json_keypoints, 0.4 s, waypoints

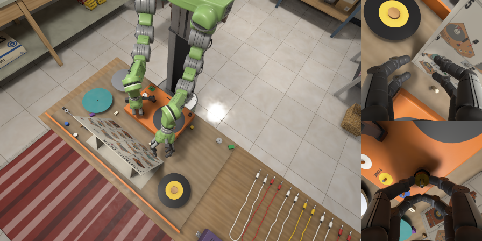R 550 139 105, 0 0 -100, 67 74 0, 21, tips 18 -17 147, 18 19 146, -18 6 142, -18 -6 142. L 661 411 133, 47 17 -87, 60 -78 17, 42, tips 18 29 146, 18 -29 146, -18 -30 147, -18 30 147. Base. Camera 876 588 1114, -39 -20 -90, -61 78 10
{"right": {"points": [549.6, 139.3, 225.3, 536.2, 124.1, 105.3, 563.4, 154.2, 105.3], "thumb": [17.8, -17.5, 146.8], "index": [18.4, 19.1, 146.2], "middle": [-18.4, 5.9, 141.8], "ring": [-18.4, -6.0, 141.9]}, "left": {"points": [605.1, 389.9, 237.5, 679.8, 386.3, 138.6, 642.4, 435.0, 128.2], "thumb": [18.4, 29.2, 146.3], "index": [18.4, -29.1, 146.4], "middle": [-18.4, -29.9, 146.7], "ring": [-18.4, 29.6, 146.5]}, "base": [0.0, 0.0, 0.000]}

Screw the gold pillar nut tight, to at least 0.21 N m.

{"right": {"points": [533.9, 134.6, 225.2, 520.4, 136.0, 105.3, 545.9, 132.7, 105.1], "thumb": [18.3, -2.8, 141.1], "index": [18.4, 0.8, 139.3], "middle": [-18.4, -1.4, 138.6], "ring": [-18.4, 1.4, 138.5]}, "left": {"points": [605.4, 390.2, 237.4, 680.1, 386.5, 138.5, 642.7, 435.4, 128.1], "thumb": [18.4, 29.3, 146.2], "index": [18.4, -29.4, 146.4], "middle": [-18.4, -30.4, 146.9], "ring": [-18.4, 29.6, 146.4]}, "base": [0.0, 0.1, 0.000]}
